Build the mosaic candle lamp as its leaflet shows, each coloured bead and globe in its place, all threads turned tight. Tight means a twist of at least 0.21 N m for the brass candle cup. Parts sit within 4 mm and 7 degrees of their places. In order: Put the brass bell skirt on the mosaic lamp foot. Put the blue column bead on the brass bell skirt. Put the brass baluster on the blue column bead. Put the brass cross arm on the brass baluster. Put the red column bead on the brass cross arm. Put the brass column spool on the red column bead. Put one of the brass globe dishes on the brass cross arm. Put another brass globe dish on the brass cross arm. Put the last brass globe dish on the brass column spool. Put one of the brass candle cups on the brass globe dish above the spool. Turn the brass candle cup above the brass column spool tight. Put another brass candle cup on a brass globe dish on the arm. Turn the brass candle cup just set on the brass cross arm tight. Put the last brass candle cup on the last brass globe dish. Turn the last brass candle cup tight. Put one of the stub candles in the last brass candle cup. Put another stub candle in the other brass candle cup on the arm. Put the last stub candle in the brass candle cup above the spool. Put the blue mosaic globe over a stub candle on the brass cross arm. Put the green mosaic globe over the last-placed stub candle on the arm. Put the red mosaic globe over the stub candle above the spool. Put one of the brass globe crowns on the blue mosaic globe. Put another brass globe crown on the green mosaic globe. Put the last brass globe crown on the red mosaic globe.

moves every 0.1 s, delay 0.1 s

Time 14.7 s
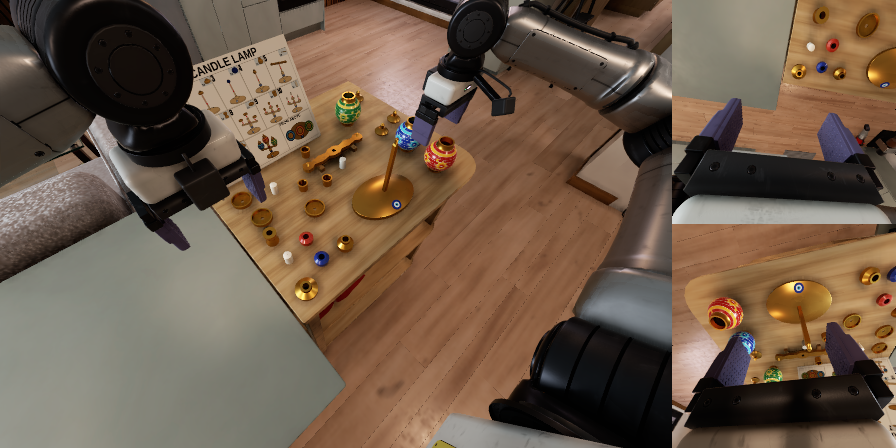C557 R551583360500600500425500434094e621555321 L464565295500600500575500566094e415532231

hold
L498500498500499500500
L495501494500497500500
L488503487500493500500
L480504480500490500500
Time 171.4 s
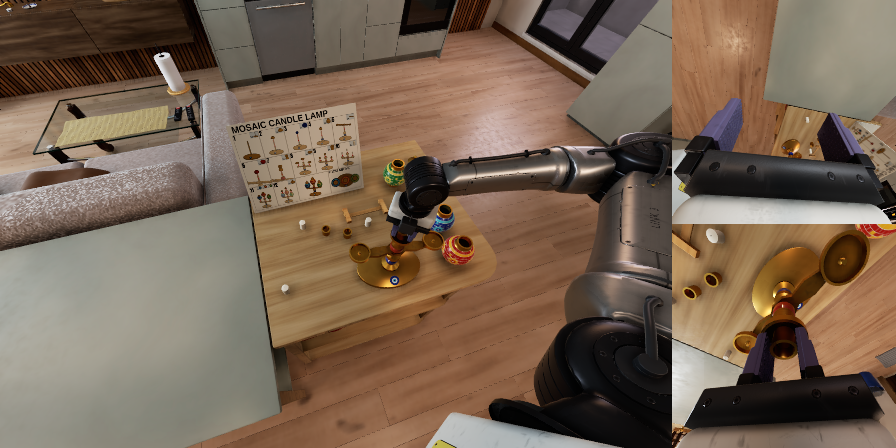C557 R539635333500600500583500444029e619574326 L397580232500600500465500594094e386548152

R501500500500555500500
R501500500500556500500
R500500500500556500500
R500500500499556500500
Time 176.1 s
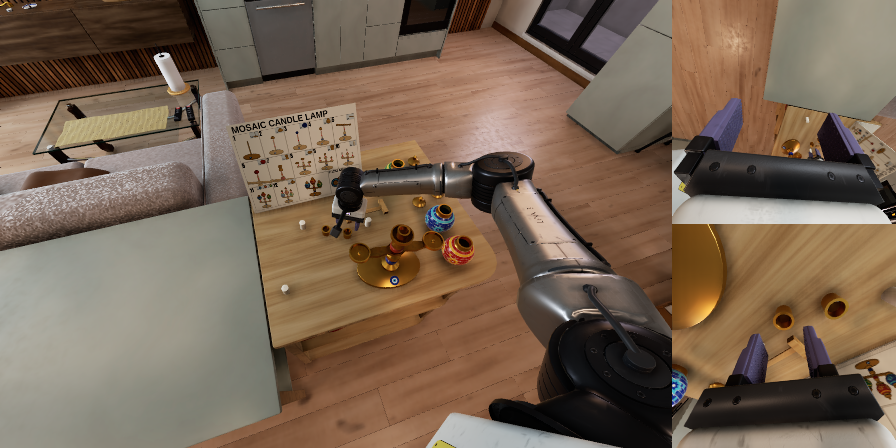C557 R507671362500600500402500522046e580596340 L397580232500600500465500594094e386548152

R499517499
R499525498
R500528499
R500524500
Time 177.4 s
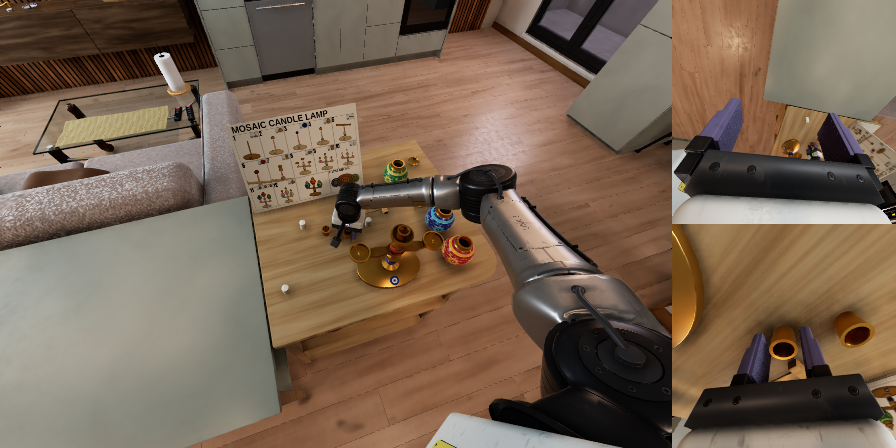C557 R507685362500600500402500522034e577603338 L397580232500600500465500594094e386548152

hold
hold
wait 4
R500492500e500493503
R500482499
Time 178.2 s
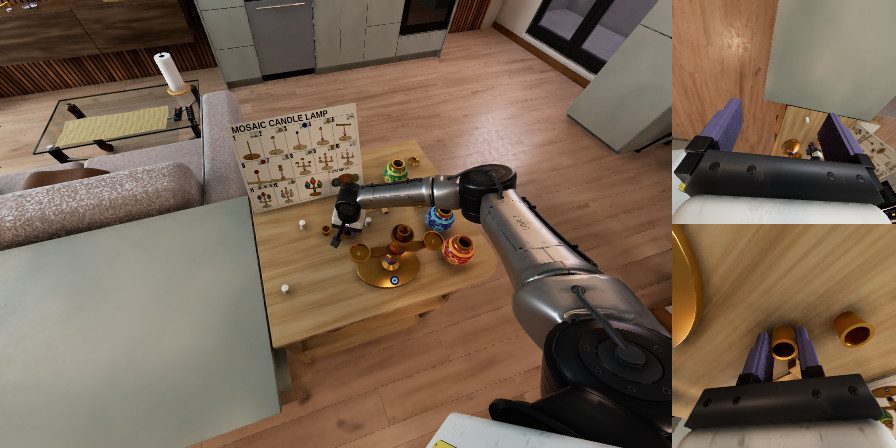C557 R507685362500600500402500522030e577602338 L397580232500600500465500594094e386548152

R500469497500498500500
R502460493499494500500
R503458486500489500500
R504461480500485500500
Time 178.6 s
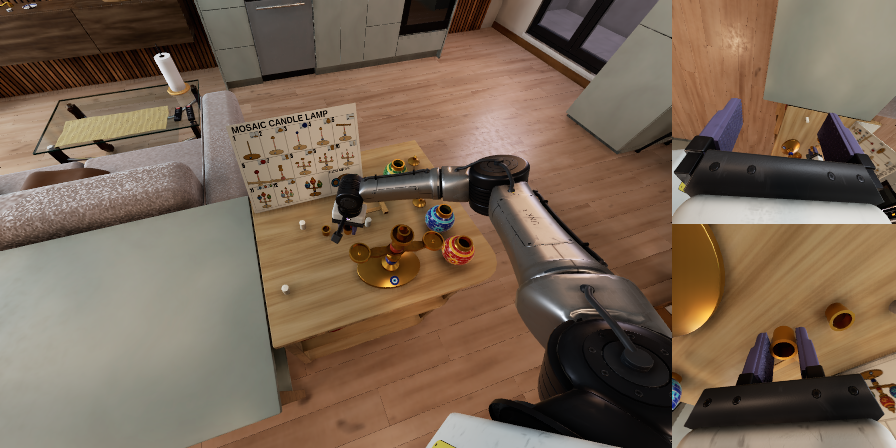C557 R508670360500600500401500516030e583594340 L397580232500600500465500594094e386548152

R505464475500483500500
R505466474499482500500
R504466474499481499500
R504466474499481499500e510482501
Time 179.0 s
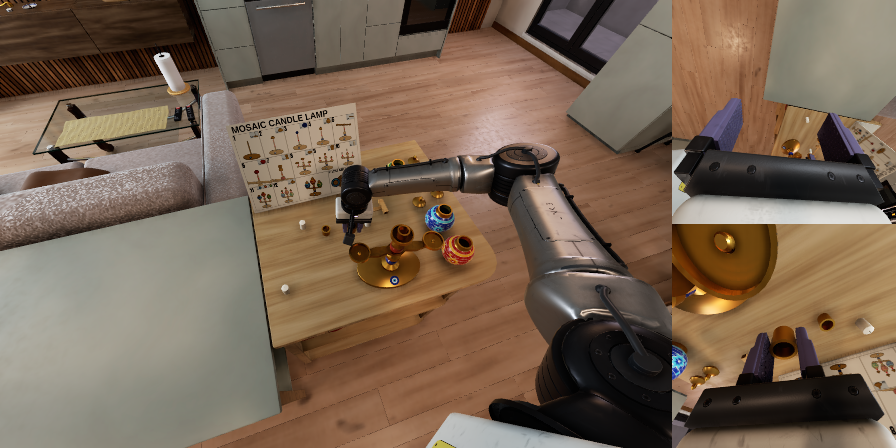C557 R510655349500600500400500491030e589588340 L397580232500600500465500594094e386548152

R505469473500481500500e510484500
R506473471500482500500
R506481469499483500500
R505489470499485500500
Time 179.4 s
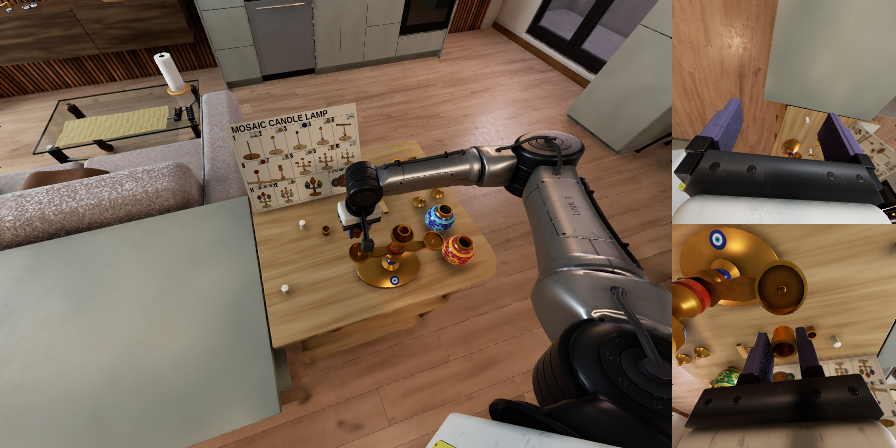C557 R512643339500600501406500467030e592583339 L397580232500600500465500594094e386548152

R504495477500489500500
R503499485500489500500
R501500493500473500500
R500500498500455500500
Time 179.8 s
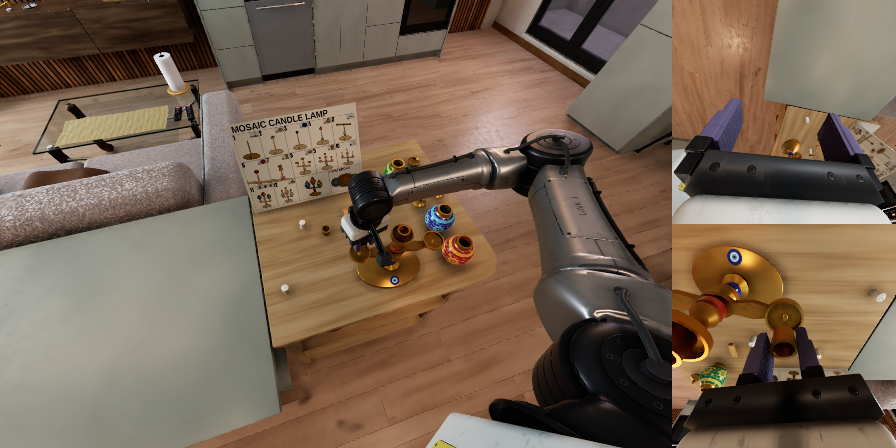C557 R514640328500600500416500445030e594583339 L397580232500600500465500594094e386548152

R499499500500447500500
R500500501500445500500e498495501
R500500501500444500500
R500500500500444500500
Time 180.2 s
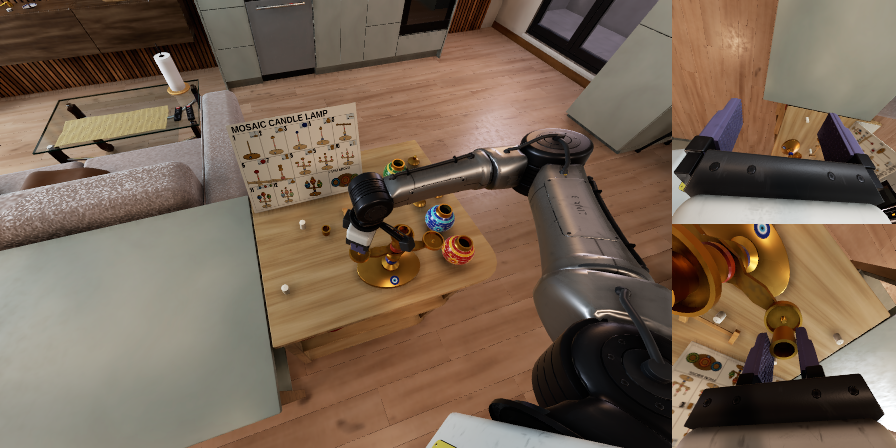C557 R514640328500600500480500402030e594581339 L397580232500600500465500594094e386548152

R500500500500445500500
R500500500500445500500
R500500500500444500500e498495501
R500500500501444500500
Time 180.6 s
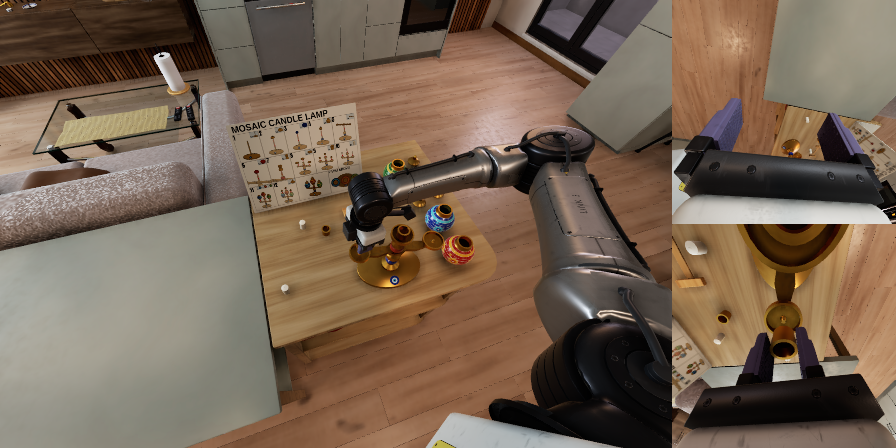C557 R514640328500600499558500419030e594580340 L397580232500600500465500594094e386548152

R500499500501445500500
R500500500500444500500
R500500500500444500500
R500499500500444500500e498495501
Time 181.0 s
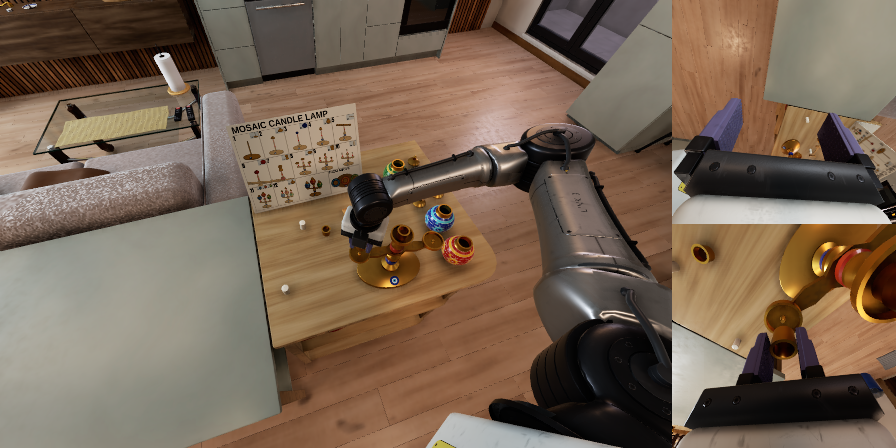C557 R514641328500600500599500488030e593580340 L397580232500600500465500594094e386548152

R500499500500444500500
R500499500500444500500
R500500500500445500500
R500500500500445500500
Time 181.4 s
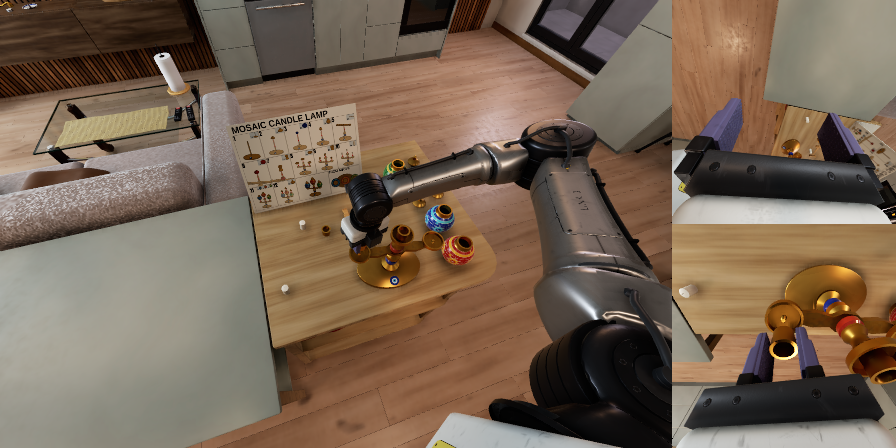C557 R514641328500600500576500565030e593578340 L397580232500600500465500594094e386548152

R500500501500444500500e499495501
R500500500500448500500
R500499500500467500500
hold
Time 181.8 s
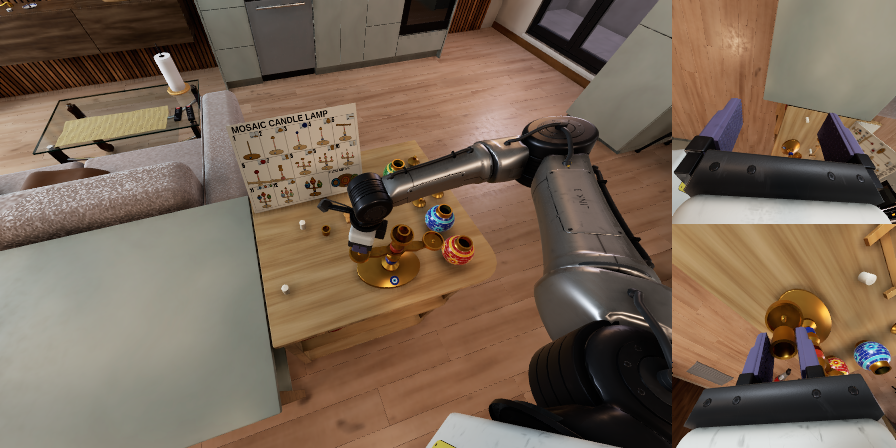C557 R514641328500600500510500599030e593577340 L397580232500600500465500594094e386548152

R500500500
R500500500500500500500
hold
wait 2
R500507501
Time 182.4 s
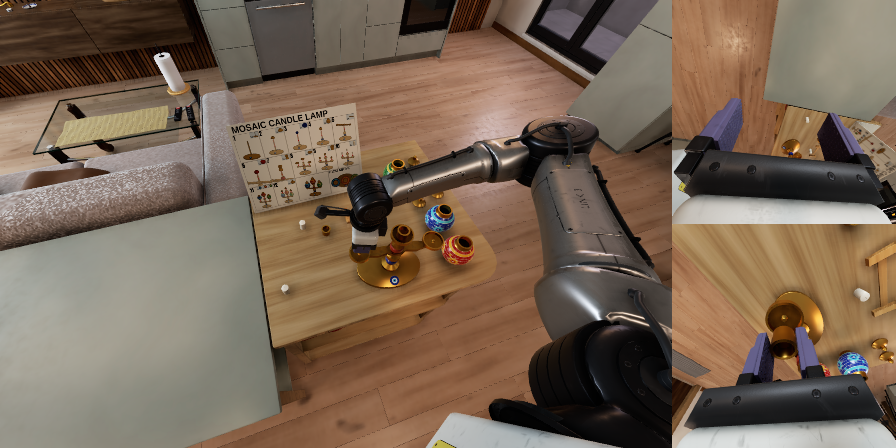C557 R514641328500600500505500600030e593577340 L397580232500600500465500594094e386548152

R500514501
R500517500500500501500
R500516500
R500512500
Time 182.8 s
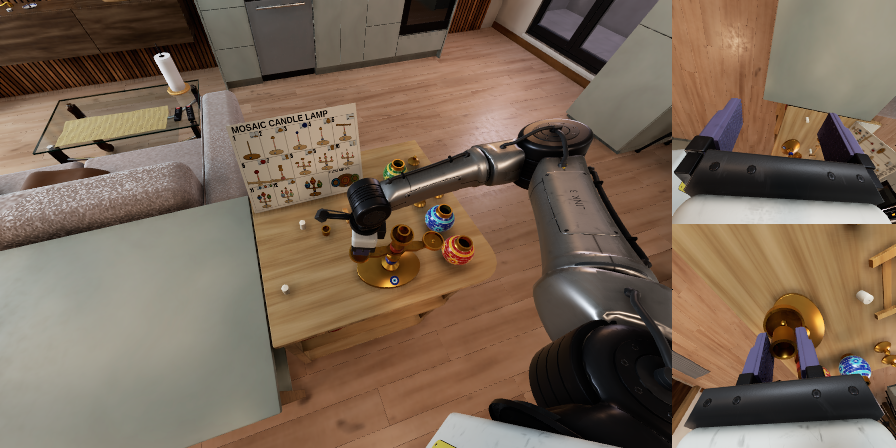C557 R514646329500600500506500600030e592579340 L397580232500600500465500594094e386548152

R500508500
R500506500
R500505500
hold
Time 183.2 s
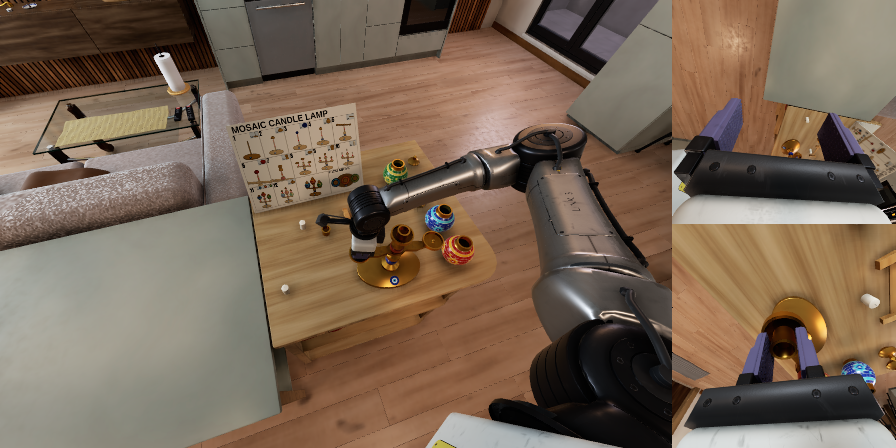C557 R514650329499600500505500600030e591581340 L397580232500600500465500594094e386548152

hold
hold
R500500500500523500500
R500500500500546500500e500501500
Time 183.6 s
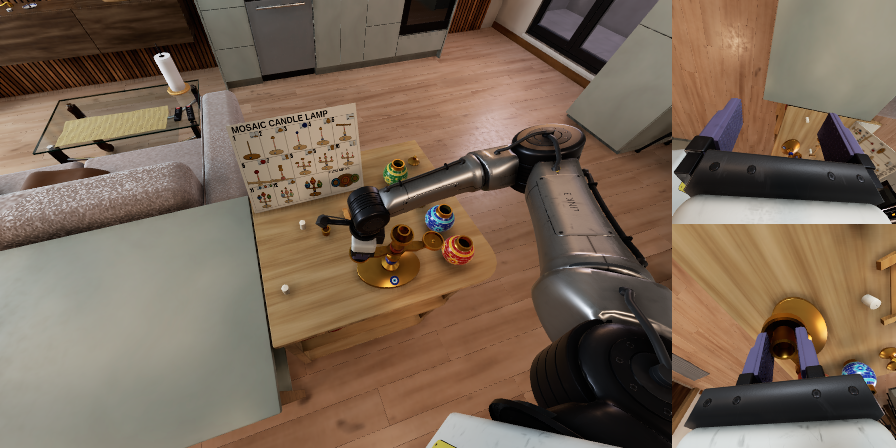C557 R514650329499600500509500600030e591581340 L397580232500600500465500594094e386548152

R500500500500555500500
R500500500500555500500
R500500500499555500500
R500500500499556500500
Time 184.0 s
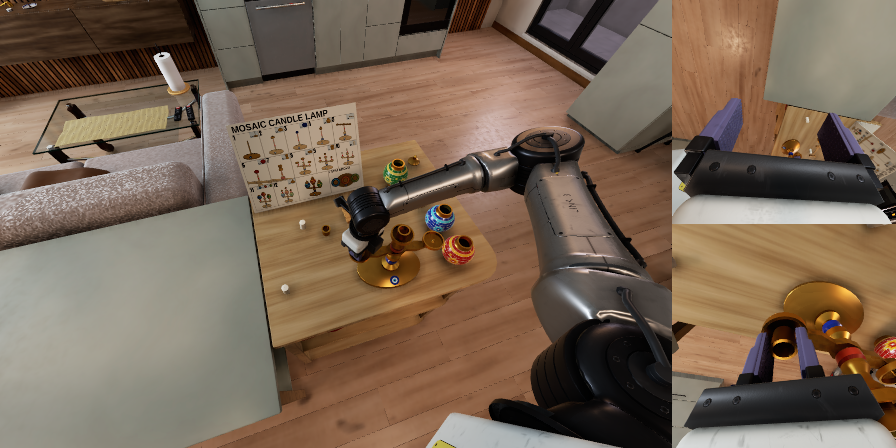C557 R514650328500600500578500563030e592582340 L397580232500600500465500594094e386548152

R500500501500556500500e500503499
R500500501500556500500
R500500501500556500500
R500500501500556500500
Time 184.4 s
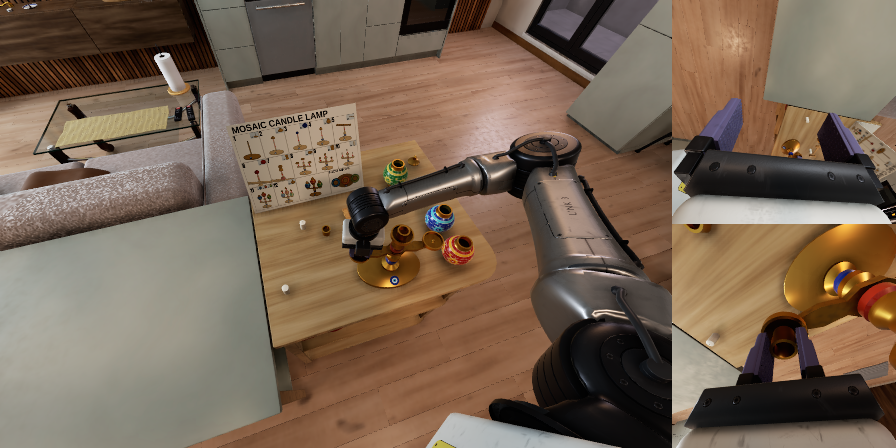C557 R513651328500600500597500475030e592585339 L397580232500600500465500594094e386548152

R501500501500556500500e500503499
R501500501500556500500
R501500501500555500500
R501500500500555500500
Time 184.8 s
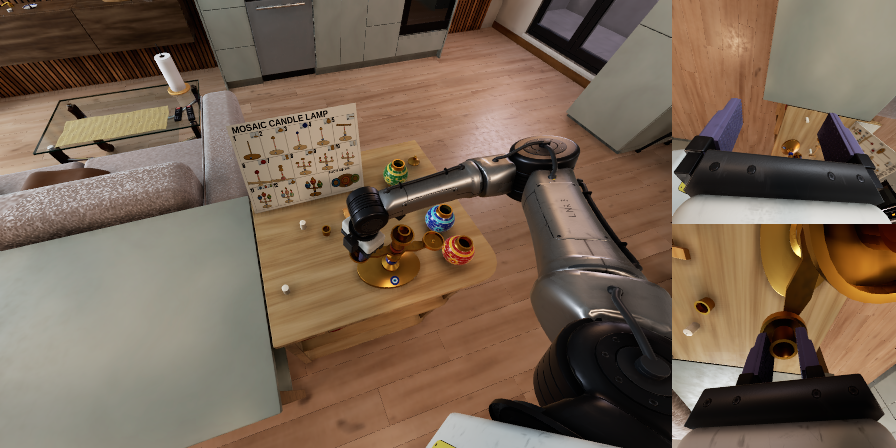C557 R513650328500600500556500417030e592586339 L397580232500600500465500594094e386548152

R501500500500556500500e500503499
R501500500499556500500
R501500500499556500500
R501500500499556499500
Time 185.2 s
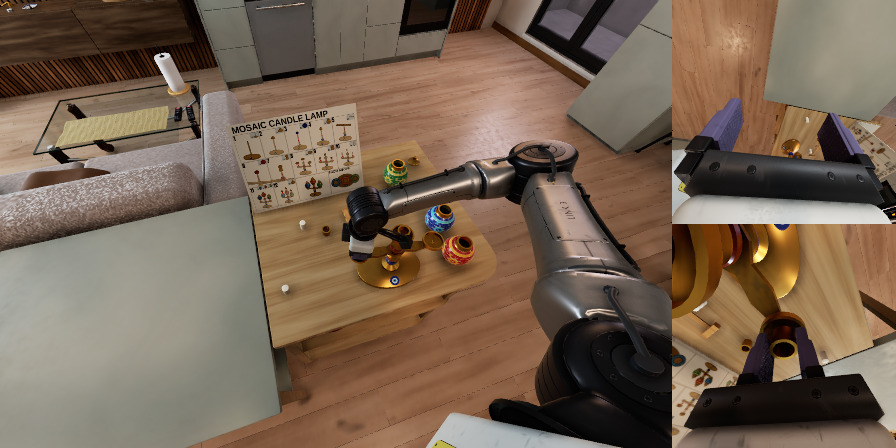C557 R513650329500600500467500406030e593588338 L397580232500600500465500594094e386548152

R501500500499555500500e501502499
R501500500500556500500
R501500500500556500500
R501500499500556500500
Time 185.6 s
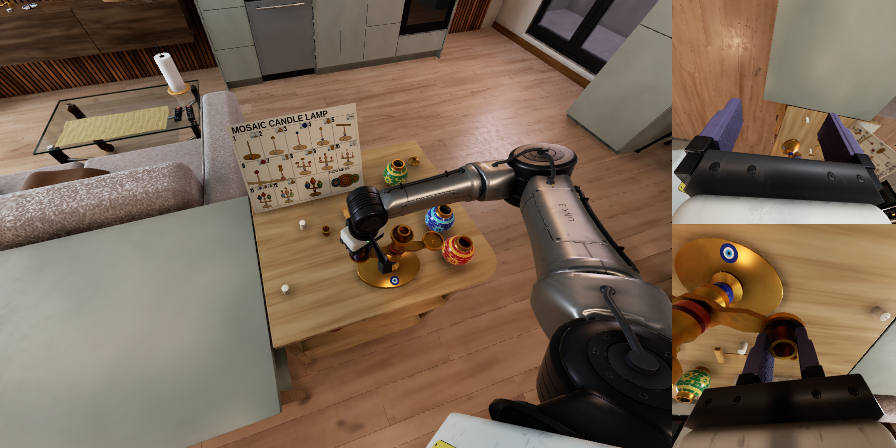C557 R513650329500600500408500460030e593590338 L397580232500600500465500594094e386548152

R501500499500555500500e501502499
R501500499499555500500
R501501499499556500500
R500500499500556500500
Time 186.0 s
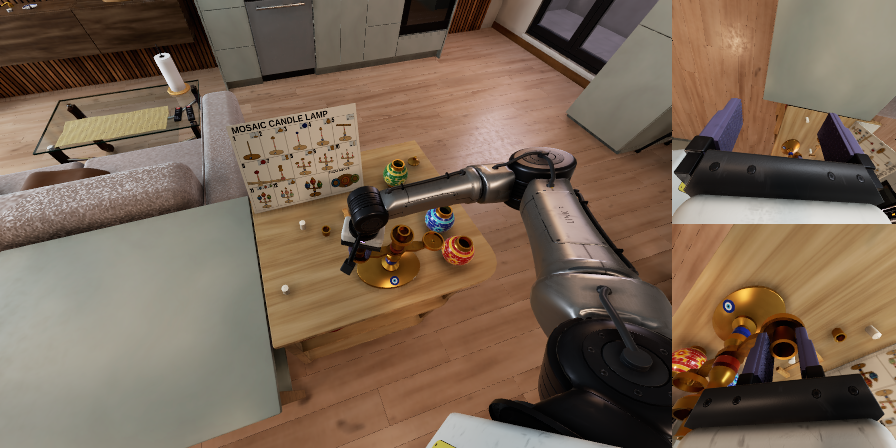C557 R514651329500600499408500540030e594591337 L397580232500600500465500594094e386548152

R500500499500556500500
R500501500500552500500e501503499
R500500500500532500500
R500500500500512500500
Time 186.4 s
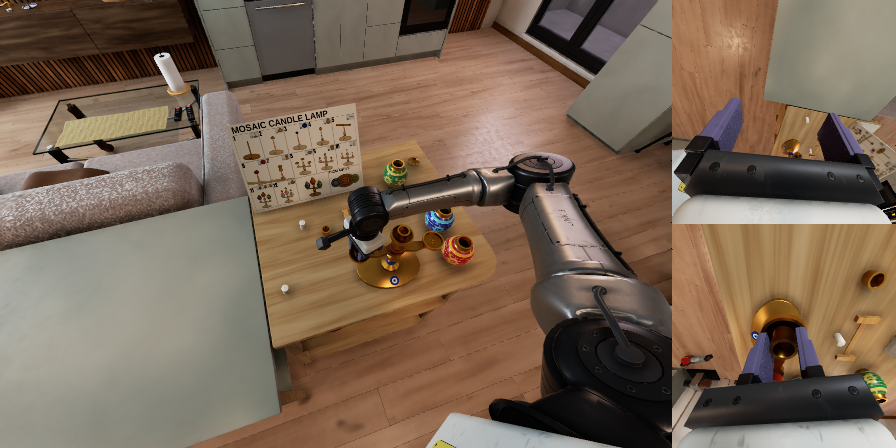C557 R514651329499600500455500589030e594593337 L397580232500600500465500594094e386548152

hold
hold
R500501500500500500510
R500501500500500500508
hold
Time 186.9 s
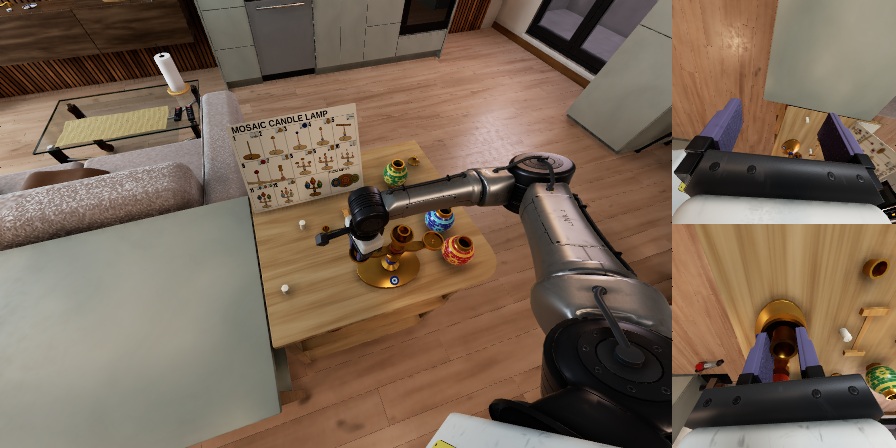C557 R514651329499600500457500590030e594593337 L397580232500600500465500594094e386548152

hold
R500500500500496500500
R500499500500477500500
R500499500500456500500
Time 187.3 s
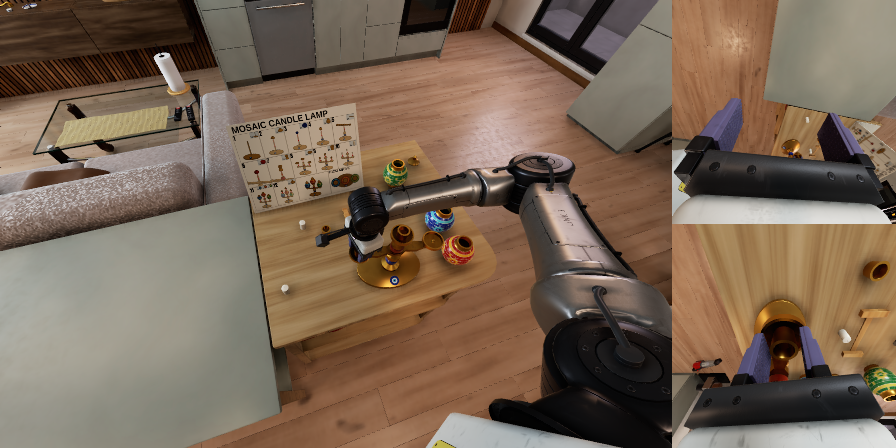C557 R514651329500600500445500583038e594593337 L397580232500600500465500594094e386548152

R500500500500446500500
R500501500500444500500e498495502
R500500500500444500500
R500499500500444500500
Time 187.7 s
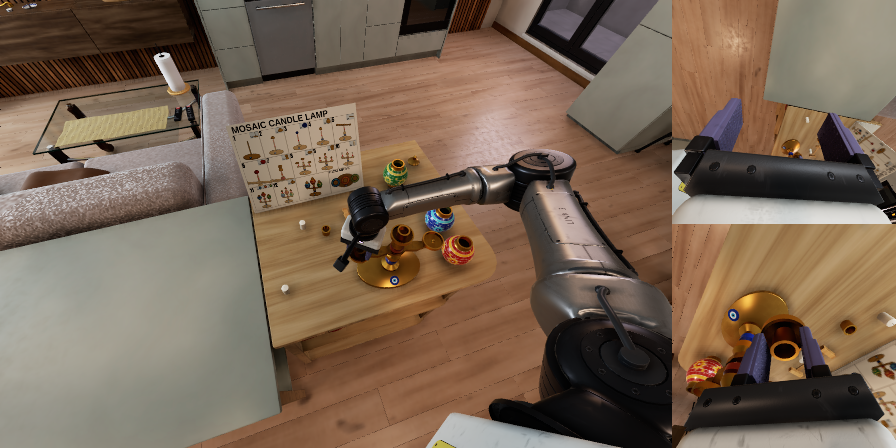C557 R514651329500600500404500527038e594591337 L397580232500600500465500594094e386548152

R500500500500444500500
R500500500500444500500e498494502
R500500500500444500500
R500500500500444500500
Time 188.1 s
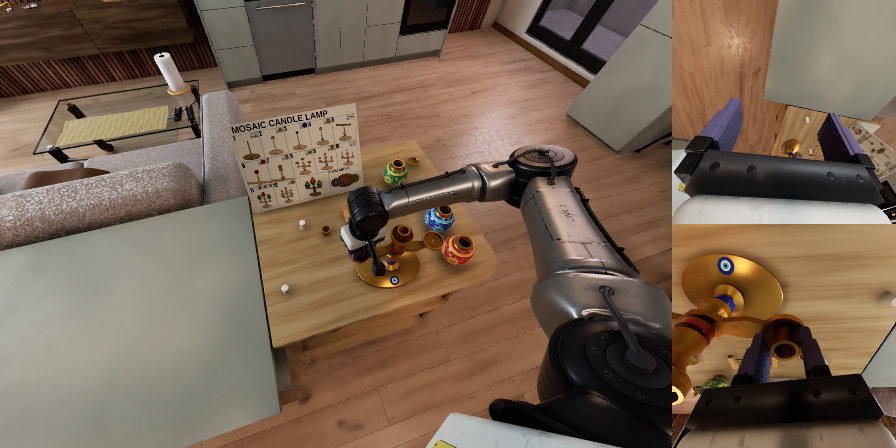C557 R514651329500600500421500438038e593589338 L397580232500600500465500594094e386548152

R500500500500444500500
R500500500500444500500e498494502
R500500500500444500500
R500499500500444500500
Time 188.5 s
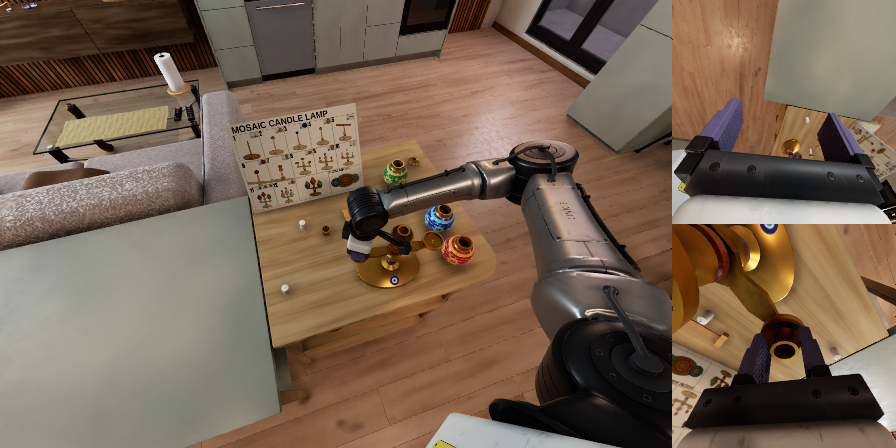C557 R514651329500600500493500400038e593587339 L397580232500600500465500594094e386548152

R500500500500444500500
R500500500500444500500
R500500500500444501500e499493502
R499499500500444501500
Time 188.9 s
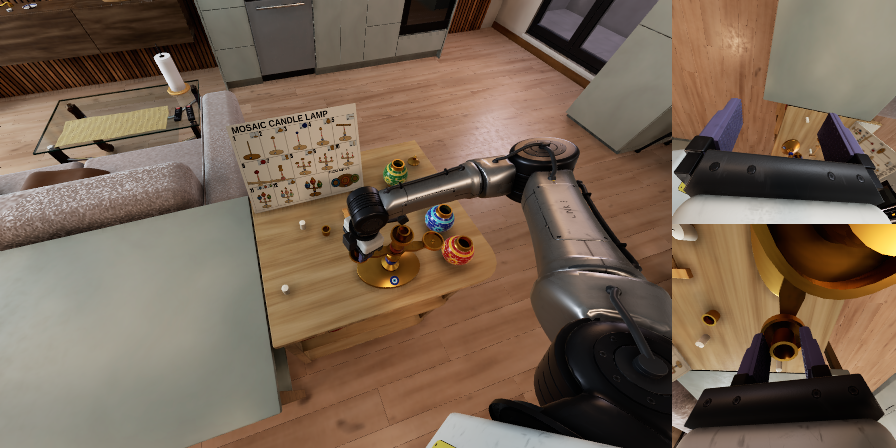C557 R514651329500600500561500420038e593586339 L397580232500600500465500594094e386548152

R500499500500444500500
R500500499500444500500
R500501500500444500500
R500500500500444500500
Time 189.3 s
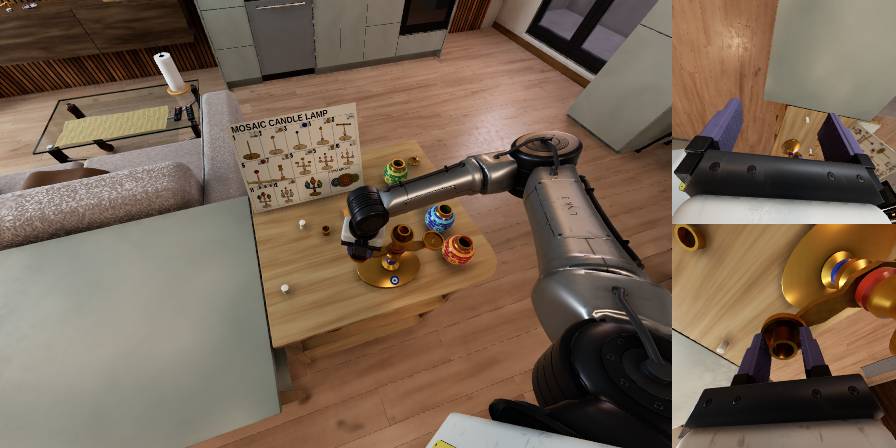C557 R514650328500600500600500491038e592584339 L397579232500600500465500594094e386548152

R500500500500444500500e498493502
R500500500500444500500
R500499500500444501500
R500500500500444501500
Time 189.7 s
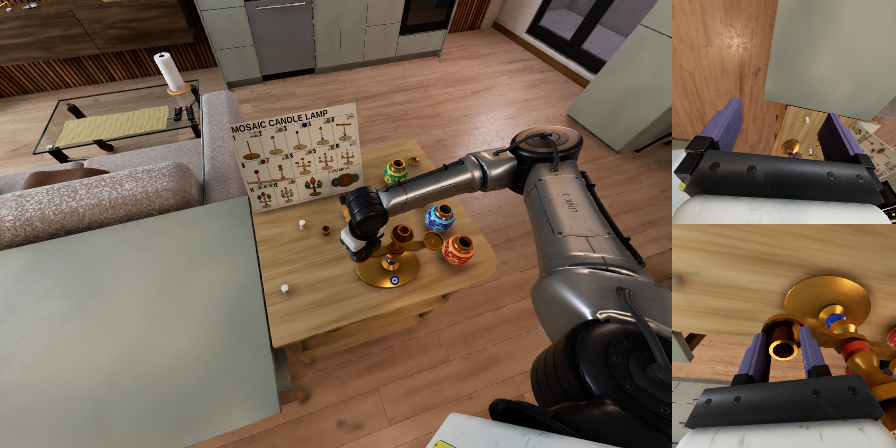C557 R514650328500600500566500575038e591581340 L397580232500600500465500594094e386548152

R500500500500444500500
R500500500500448500500
R500500500500467500500
R500500500500488500500
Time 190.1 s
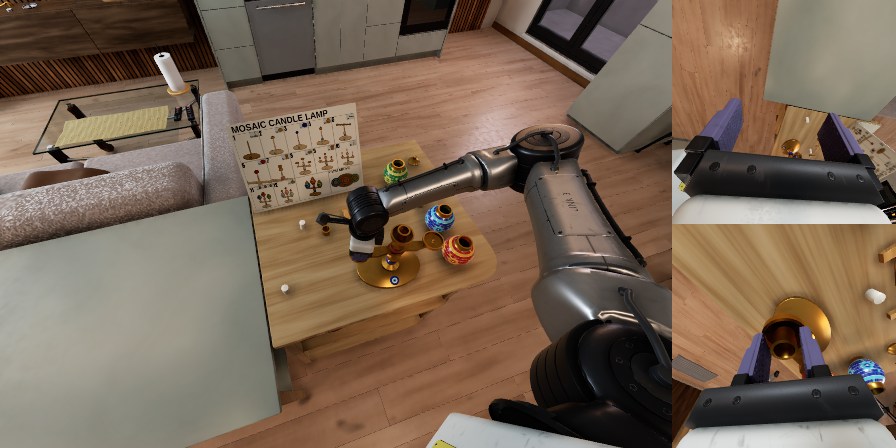C557 R514650328500600500503501600038e591581340 L397580232500600500465500594094e386548152

hold
hold
R500500501500500500462
hold
hold
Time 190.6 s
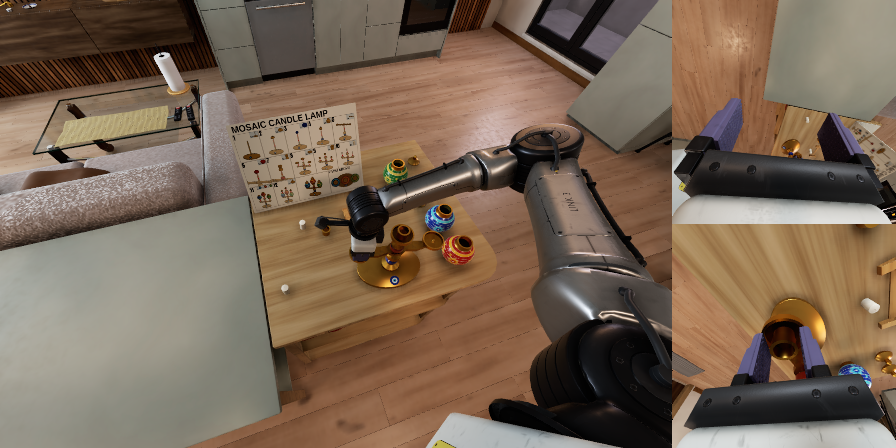C557 R513650329500600499501501600038e591581340 L397580232500600500465500594094e386548152

hold
hold
hold
R500500500500504500500
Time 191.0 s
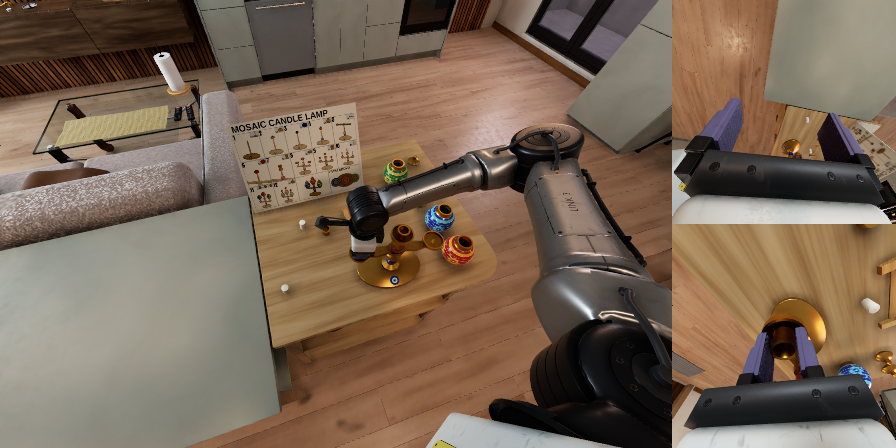C557 R513650329500600499501501600029e591581340 L397580232500600500465500594094e386548152

R500500500500523500500e500499500
R500500500500544500500
R500500500500554500500
R500500500500556500500
